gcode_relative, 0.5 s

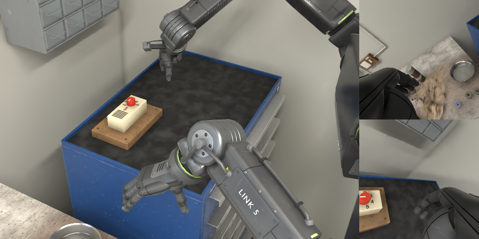R 575 -200 198, -2 2 -100, 39 -92 -2, 43, tips 12 11 105, 20 67 106, 6 67 106, -9 34 55, -18 33 50. L 467 326 244, 0 0 -100, -100 0 0, 81, tips 13 10 103, 18 -89 104, 3 -90 105, -11 -90 102, -24 -88 86. Base. Camera 327 853 848, 15 -78 -60, -98 -21 3

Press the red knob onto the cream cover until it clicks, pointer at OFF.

M2
